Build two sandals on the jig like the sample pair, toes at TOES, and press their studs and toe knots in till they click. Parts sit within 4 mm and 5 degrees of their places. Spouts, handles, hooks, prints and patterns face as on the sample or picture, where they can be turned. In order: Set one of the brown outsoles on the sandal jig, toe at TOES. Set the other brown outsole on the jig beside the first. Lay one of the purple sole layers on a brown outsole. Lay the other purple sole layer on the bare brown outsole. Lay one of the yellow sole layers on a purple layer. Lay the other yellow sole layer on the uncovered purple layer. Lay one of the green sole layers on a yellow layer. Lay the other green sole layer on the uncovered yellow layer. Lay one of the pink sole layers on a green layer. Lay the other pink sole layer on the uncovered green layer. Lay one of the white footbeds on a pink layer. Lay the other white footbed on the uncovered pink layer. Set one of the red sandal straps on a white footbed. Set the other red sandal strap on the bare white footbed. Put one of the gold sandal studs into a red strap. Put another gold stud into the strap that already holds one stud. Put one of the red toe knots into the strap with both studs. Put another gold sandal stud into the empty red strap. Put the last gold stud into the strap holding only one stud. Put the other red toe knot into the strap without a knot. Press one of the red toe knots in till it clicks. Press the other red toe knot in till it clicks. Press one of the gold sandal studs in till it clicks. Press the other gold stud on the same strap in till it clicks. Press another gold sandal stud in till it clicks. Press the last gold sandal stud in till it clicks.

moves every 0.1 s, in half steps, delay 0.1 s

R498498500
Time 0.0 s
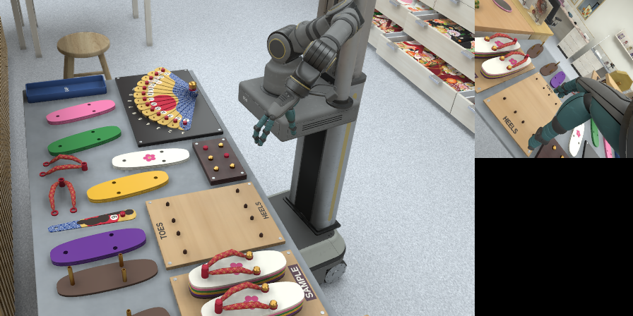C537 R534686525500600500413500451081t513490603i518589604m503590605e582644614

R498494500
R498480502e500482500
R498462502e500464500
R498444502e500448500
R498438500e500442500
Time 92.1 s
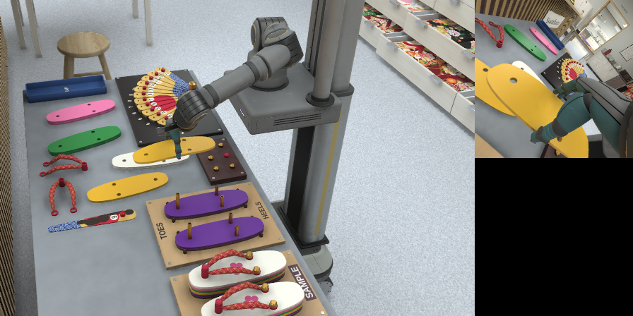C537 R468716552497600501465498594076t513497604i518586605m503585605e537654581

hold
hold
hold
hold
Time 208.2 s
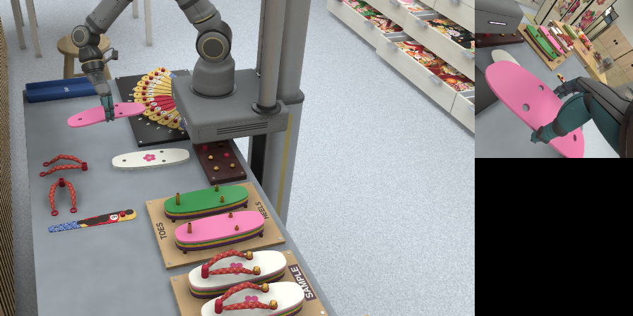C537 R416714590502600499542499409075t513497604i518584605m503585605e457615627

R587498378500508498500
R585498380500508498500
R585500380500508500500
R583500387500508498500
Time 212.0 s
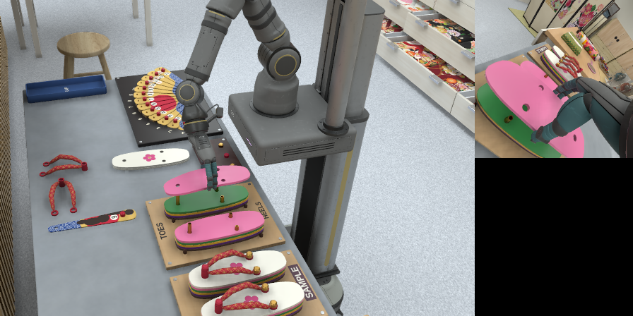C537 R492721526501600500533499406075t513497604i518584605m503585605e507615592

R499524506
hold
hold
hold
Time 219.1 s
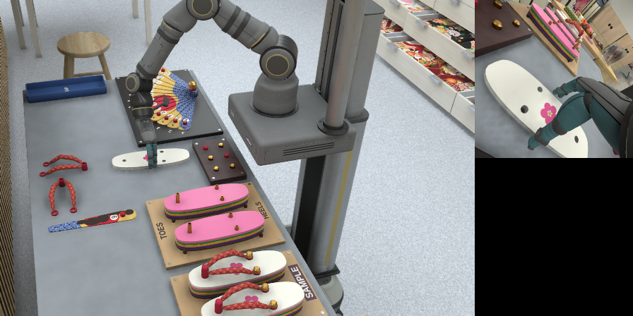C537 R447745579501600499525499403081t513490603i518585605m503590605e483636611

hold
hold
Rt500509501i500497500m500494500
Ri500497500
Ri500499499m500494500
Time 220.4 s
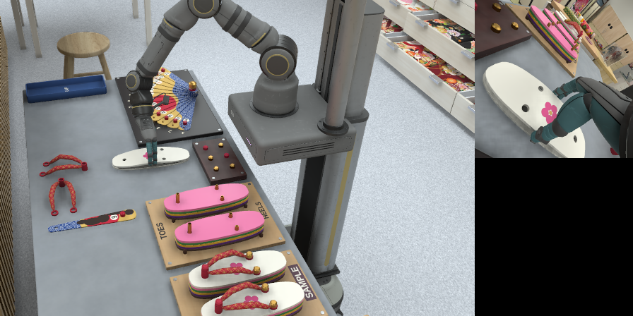C537 R447740578500600499525499403075t513496604i518584606m503584605e486632610

R502384498
R510380484
R526386461
R544410434500498498500
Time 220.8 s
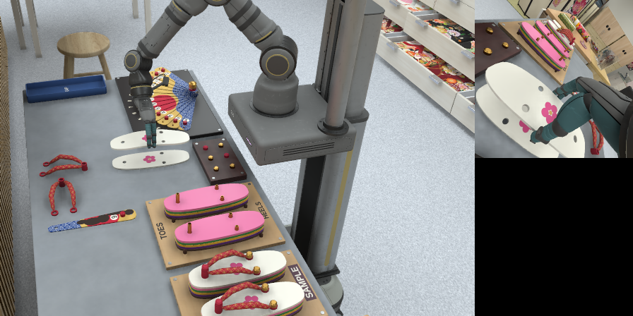C537 R448722577500600499525499403075t513496604i518585606m503584605e495622609

R562442409500496498500
R573470392
R580488385500496498500
R582496381500496498500
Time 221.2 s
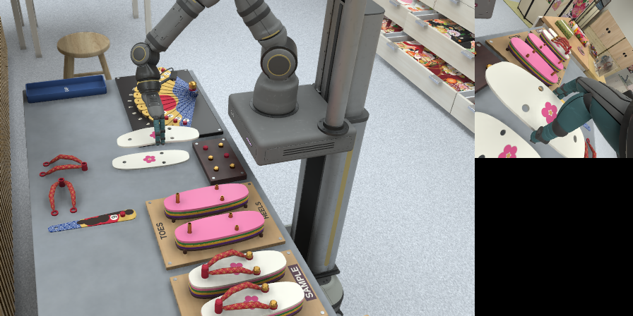C537 R459715561501600499527499404075t513496604i518585606m503584605e503616604

R582498381500496498500
R582498381500496498500
R584498381500496498500
R584500381500496498500
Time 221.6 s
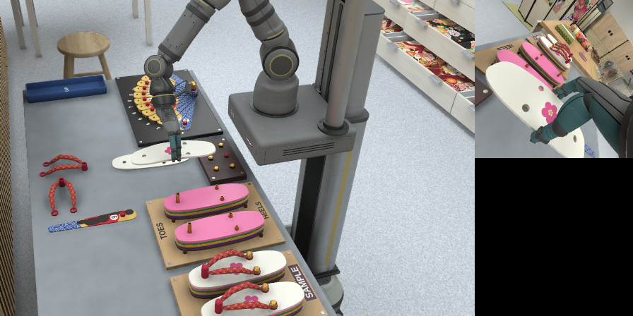C537 R470714545502600500529499404076t513496604i518585606m503584605e506614600

R584500381e515500457
R584500381500496498500
R584498381
R581498379498496498500
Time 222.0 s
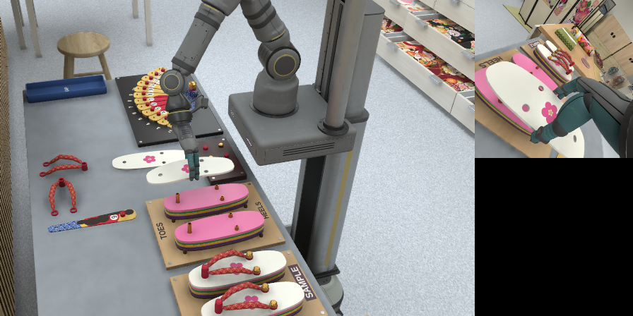C537 R482715527503600500530499405076t513496604i518585606m503584605e508614593

R581498379498496498500
R578506386
R572516397500496500500
R557528417
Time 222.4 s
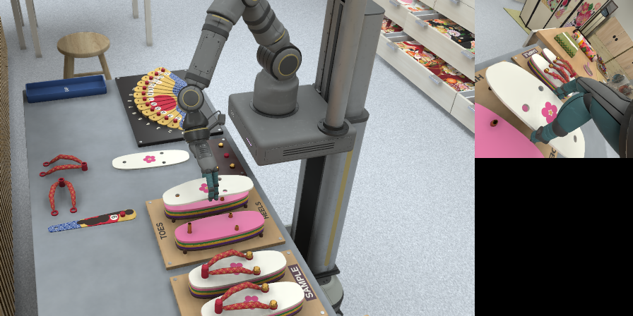C537 R495715508503600500532499405076t513496604i518585606m503584605e508616585

R539536445
R521532470
R510522486
hold
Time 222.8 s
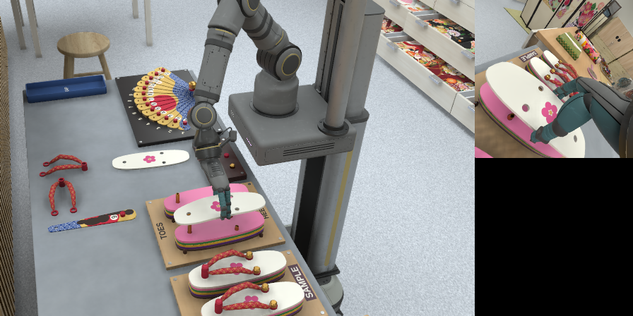C537 R501721499503600500533499406076t513496604i518585606m503584605e506621577

hold
R498500502
hold
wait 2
R501506504
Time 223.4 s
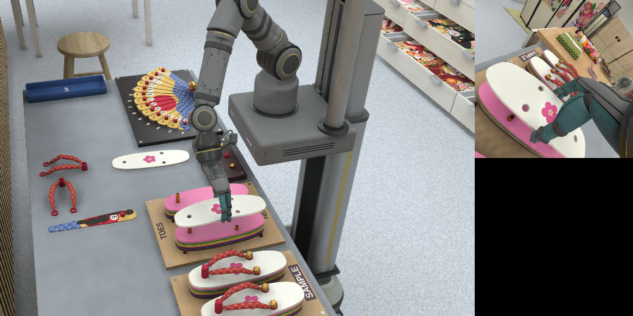C537 R501721499503600500533499406076t513496604i518585606m503584605e506622577

R501514504498498502500
R501522506
R501522504
R501516504
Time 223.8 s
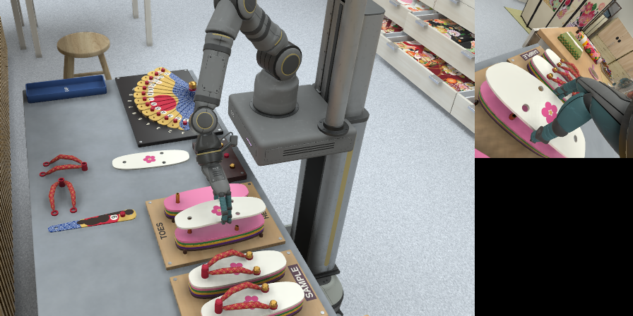C537 R502723499502600500534499406076t513496604i518585606m503584605e505622577

hold
R498502502
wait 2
R498504500500500502500
R498510500
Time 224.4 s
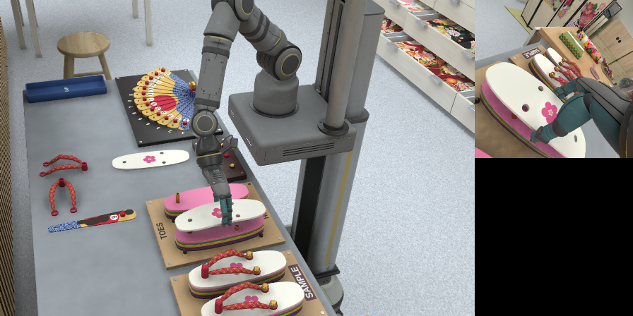C537 R502725499502600499534499406076t513496604i518585606m503584605e503623577

R498516500
R498520500
R498522502
R498526502
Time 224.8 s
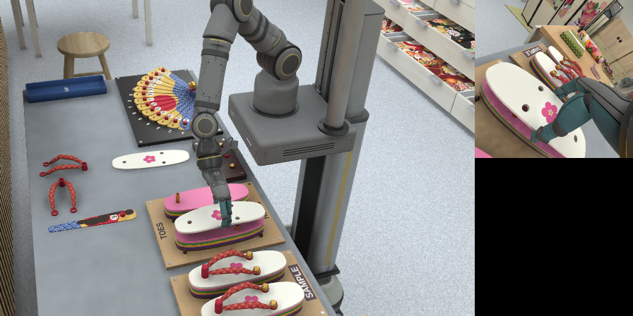C537 R502727499501600500534499406076t513496604i518585606m503584605e502625576

R498526502
R498526502
R498526500
R498526502
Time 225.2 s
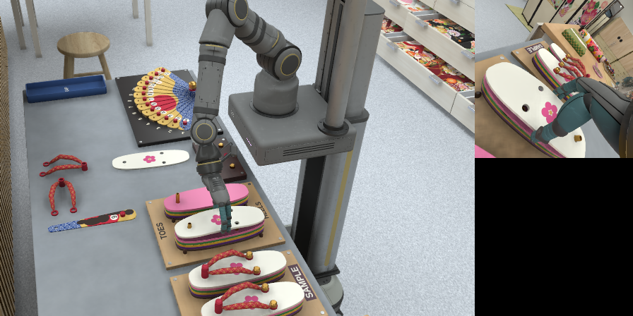C537 R501731499501600500534499406076t513496604i518585606m503584605e500627575

R500518502
R500510502
hold
hold
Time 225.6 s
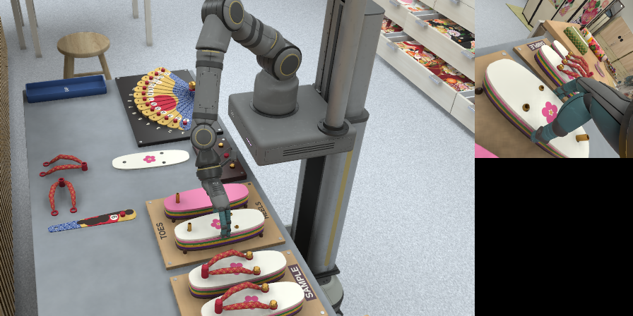C537 R501735499501600500534499406076t513497604i518585605m503584605e497630575

hold
Rt499501500i501500500m500499500
Rt499500500i500501500m500499500
Rt500499500m500501500
Rt500498500i500502499m500502500
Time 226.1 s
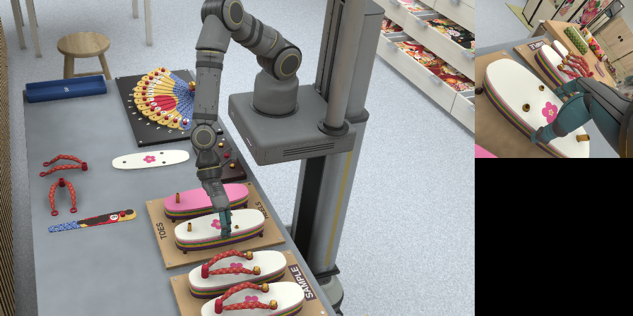C537 R501735499501600500534499406077t513495604i518586605m503584605e497630575

Rt500498500m500503500
Rt500497500m500504500
Rt500495499i500502500m500504500
hold
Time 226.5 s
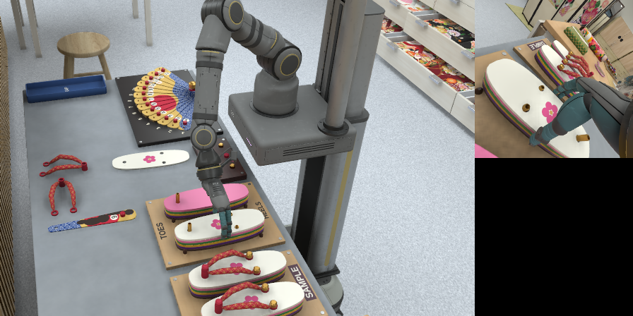C537 R501735499501600500534499406081t513492604i518587605m503588605e497630575

hold
Ri500501500
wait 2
R498490502
R498472502
R493444509e537460514
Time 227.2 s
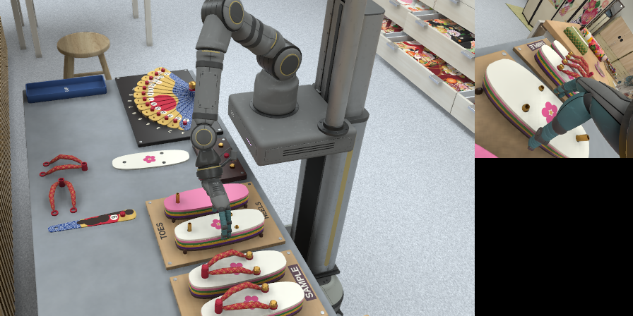C537 R501734499501600500534499406081t513489603i518589604m503590605e497630575

R486418523e552442530
R467412548500502500500e551436548
R448426578e537444563
R428452603500504500500e520458570
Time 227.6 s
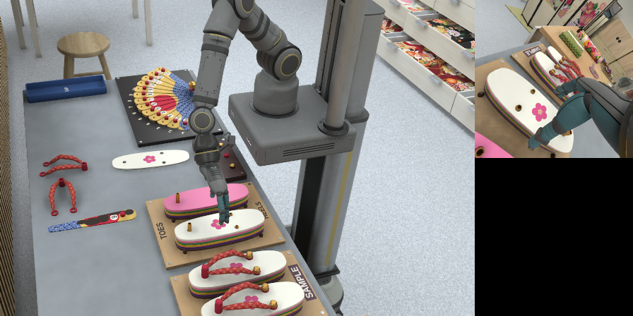C537 R498722504501600499533499406081t513489603i518589604m503590605e505620581

R418476619500504500500e507470568
R414490626500504500500
R412496630500504500500
R410500631500504500500
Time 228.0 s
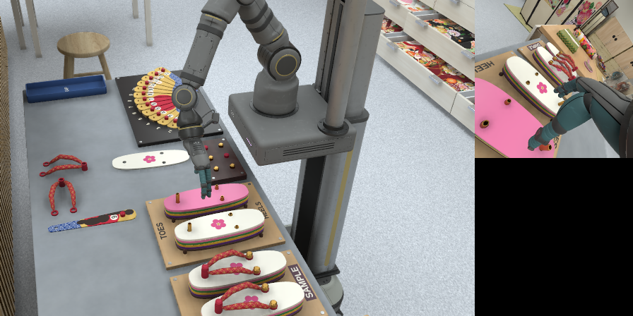C537 R487719520501600499532499405081t513489603i518589604m503590605e506617589

R410500631500504500500
R412500630500504500500
R412500630500504500500
R412500630500504500500
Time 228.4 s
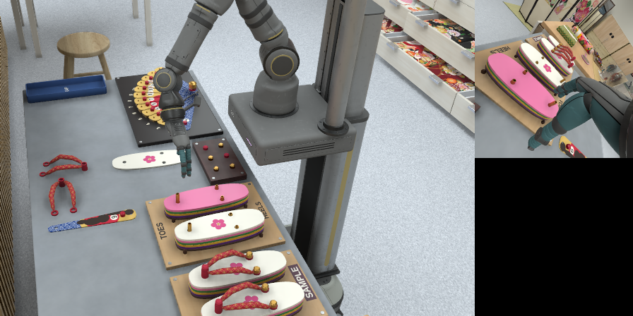C537 R473719540501600498530498404081t513489603i518589604m503590605e505616597

R410500631500504500500
R410500631500504500500
R412502630502504500500
R417514623502504500500
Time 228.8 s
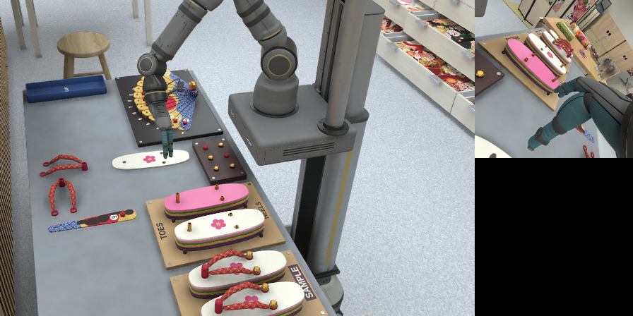C537 R458719563500600498527498404081t513489603i518589604m503590605e500618606

R427532609502504502500
R441546585500504502500
R463554555
R480546528
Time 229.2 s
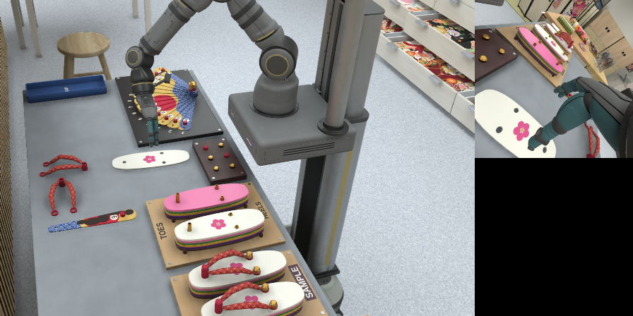C537 R449723577500600498526498403081t513489603i518589604m503590605e495622610

R492530512
hold
hold
hold
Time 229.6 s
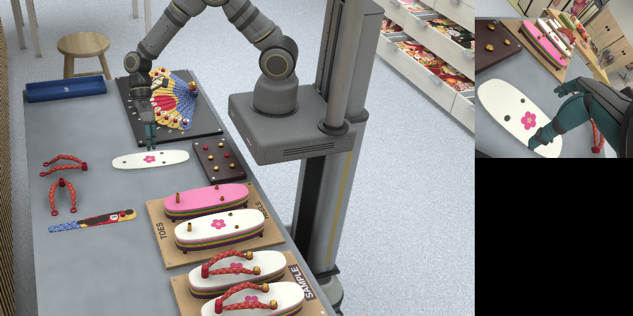C537 R447728579500600498525498403081t513489603i518589604m503590605e491626612

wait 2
R500514500
R500532500
R502554500e473530496
R502568500
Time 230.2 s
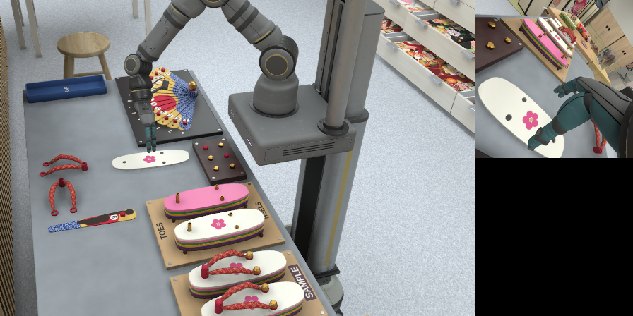C537 R447732579500600498525498403081t513489603i518589604m503590605e490628612

R502574500502500498500
R500572500
R500560500
R500546500
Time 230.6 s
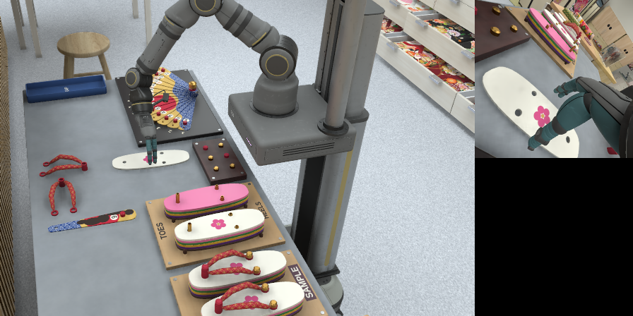C537 R447743579501600499525498403081t513489603i518589604m503590605e484635612

hold
hold
R500504500
hold
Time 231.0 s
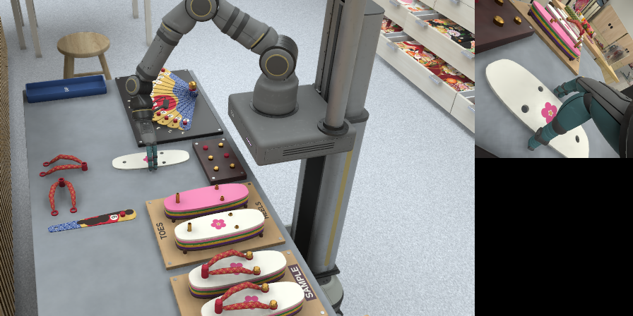C537 R447746579501600499525499403081t513489603i518589604m503590605e483637612

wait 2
Rt500503501i500497501m500496501
Rt500505501i500495501m500494500
Ri500495501
Rt500505501i500497500m500495500
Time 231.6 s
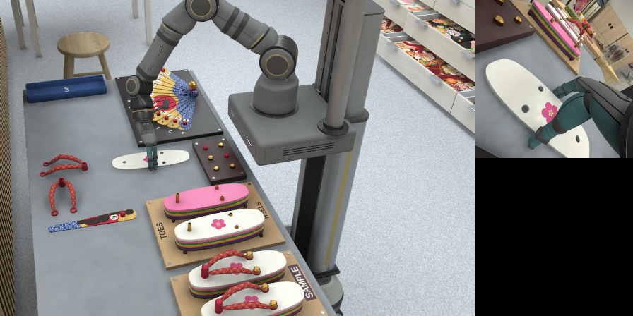C537 R447747579501600499525499403079t513493604i518584606m503586605e483637612

Ri500504499m500494501
Rt500501500m500494500
Rm500499500
Rt500503501
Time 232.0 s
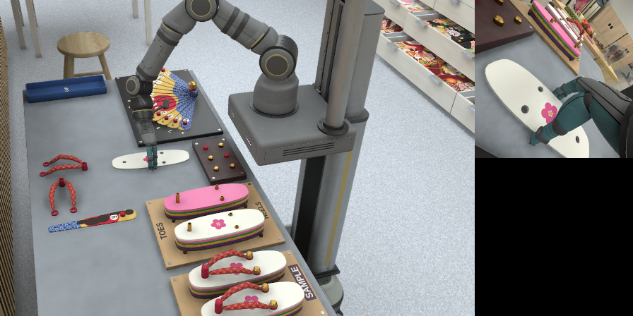C537 R447746579501600499525499403077t513494604i518585606m503582605e483637612

R500496500m500501500
R500482500t499505501i500499500m501500500
R500460500t499503500m500498500
R500430500
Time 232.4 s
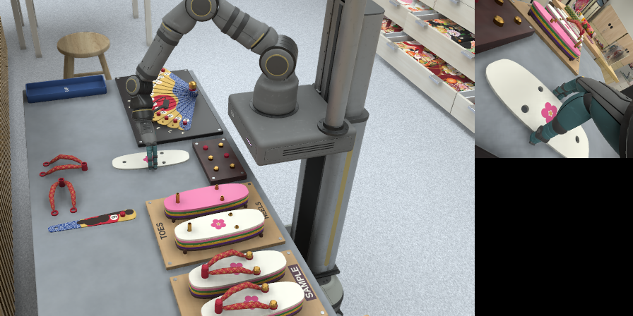C537 R447745579501600499525499403076t513496605i518585605m503583605e484636612

R500402500
R502380498
R509370490500498500500
R525378469
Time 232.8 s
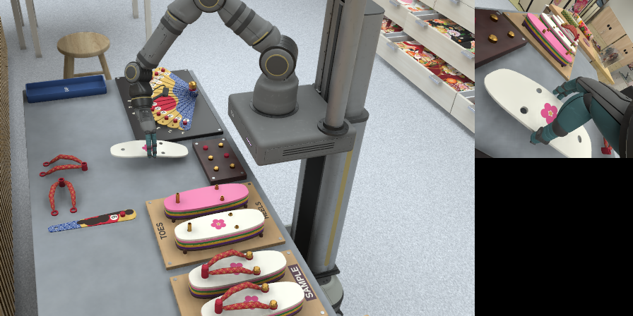C537 R447733579501600499525499403076t512495604i518585605m503583605e489629611

R548396445500496498500
R571430417500496498500
R586460398500494498500
R597482389
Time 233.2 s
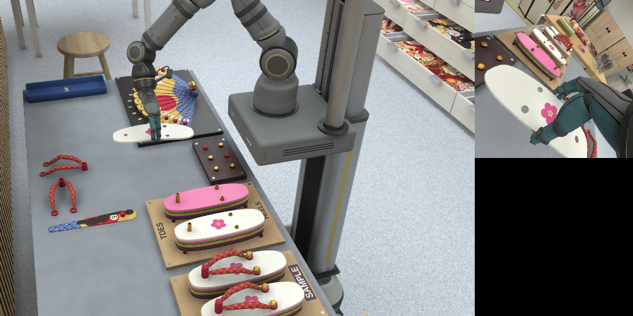C537 R454716570501600499527499404076t512495604i518585605m503583605e502617606

R600494384499494496500
R602498384
R602500382499494496500
R602500382500494498500
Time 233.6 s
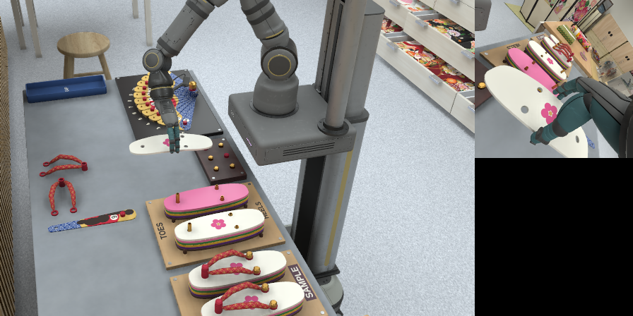C537 R470714552502600499529499404076t512495604i518585605m503583605e509613601

R600502384500494498500
R595510391500494498500
R585520403
R563532429
